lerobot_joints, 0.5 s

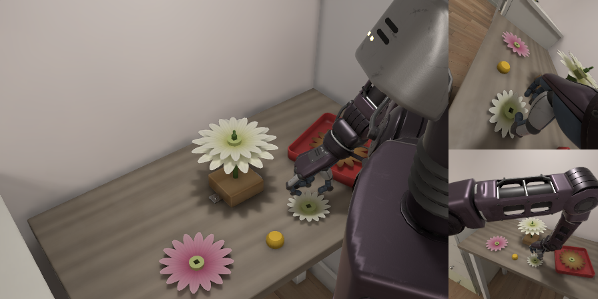R joints 16 102 -84 102 37 20 29, 241 -442 48, 0 0 -100, 88 47 0, 21, tips 13 16 91, 14 63 92, 6 37 62, -8 34 55, -18 33 49. Torso joints 722. Base. Camera 101 328 819, 30 -71 -64, -93 -36 -4
{"j1.pos": 15.9, "j2.pos": 102.0, "j3.pos": -83.9, "j4.pos": 102.4, "j5.pos": 36.9, "j6.pos": 19.8, "j7.pos": 29.4, "grip.pos": 26, "thumb_x.pos": 13.1, "thumb_y.pos": 15.8, "thumb_z.pos": 90.7, "index_x.pos": 13.5, "index_y.pos": 62.8, "index_z.pos": 91.6, "middle_x.pos": 5.6, "middle_y.pos": 36.6, "middle_z.pos": 61.8, "ring_x.pos": -8.4, "ring_y.pos": 34.0, "ring_z.pos": 55.4, "little_x.pos": -18.1, "little_y.pos": 33.2, "little_z.pos": 49.4, "t1.pos": 722.4, "forward.pos": 0.0, "left.pos": 0.0, "turn_left.pos": 0.0}

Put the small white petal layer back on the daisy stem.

{"j1.pos": 11.1, "j2.pos": 97.8, "j3.pos": -79.6, "j4.pos": 96.8, "j5.pos": 27.3, "j6.pos": 23.1, "j7.pos": 33.8, "grip.pos": 26, "thumb_x.pos": 13.1, "thumb_y.pos": 15.9, "thumb_z.pos": 90.7, "index_x.pos": 13.4, "index_y.pos": 62.9, "index_z.pos": 91.6, "middle_x.pos": 5.6, "middle_y.pos": 36.6, "middle_z.pos": 61.9, "ring_x.pos": -8.4, "ring_y.pos": 33.9, "ring_z.pos": 54.9, "little_x.pos": -17.6, "little_y.pos": 33.3, "little_z.pos": 48.6, "t1.pos": 722.4, "forward.pos": 0.0, "left.pos": -0.2, "turn_left.pos": 0.0}
